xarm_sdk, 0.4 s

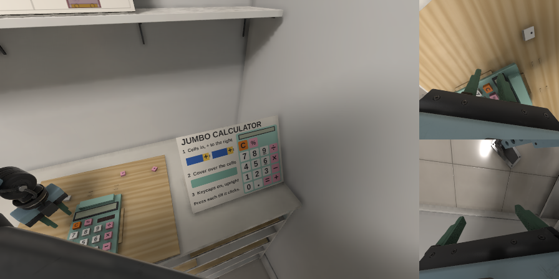R 40 -338 445, 1 0 -100, 62 79 0, 110. L 257 569 861, 1 -1 -100, 98 -22 1, 36. Base. Head 12 41. Camera 112 17 1439, 74 16 -66, 21 -98 0
right.set_servo_cartesian([40.3, -337.5, 444.7, 179.7, 0.2, 141.7])
right.set_gripper_position(850)
left.set_servo_cartesian([257.0, 568.6, 860.9, 179.5, 0.2, 77.3])
left.set_gripper_position(279)
base.move(0.0, 0.0, 0.0)
head.move(12.0, 41.0)

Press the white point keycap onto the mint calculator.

right.set_servo_cartesian([40.1, -337.5, 444.7, 179.7, 0.2, 141.7])
left.set_servo_cartesian([316.5, 629.1, 858.4, 179.3, 0.1, 101.3])
base.move(0.0, 0.1, 0.0)
